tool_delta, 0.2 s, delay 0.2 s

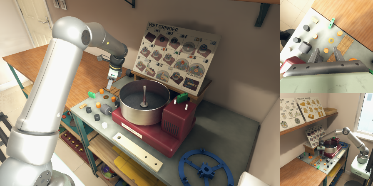R -178 527 784, -35 93 5, -1 -5 100, 47. Base. Camera 1494, 0 60 80, 100 0 0

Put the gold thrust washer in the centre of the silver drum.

R509527580498520518503
